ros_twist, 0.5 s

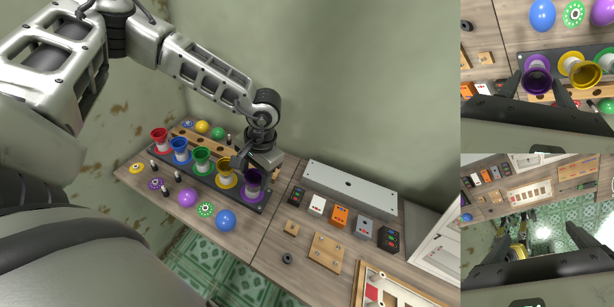R 265 -305 1211, 0 0 -100, 0 -100 0, 110. L 394 155 914, 0 0 -100, 30 95 0, 63. Base. Head 33 46. Camera 108 44 1314, 58 38 -72, 55 -84 0

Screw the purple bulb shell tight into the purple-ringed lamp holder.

right_twist: {linear: {x: 0.000, y: 0.000, z: 0.000}, angular: {x: 0.00, y: 0.00, z: 0.00}}
right_gripper: {position: 0.110}
left_twist: {linear: {x: 0.000, y: -0.001, z: 0.000}, angular: {x: 0.01, y: 0.01, z: 2.17}}
left_gripper: {position: 0.063}
cmd_vel: {linear: {x: 0.000, y: 0.000}, angular: {z: 0.000}}
head: {pan: 0.00, tilt: 0.00}
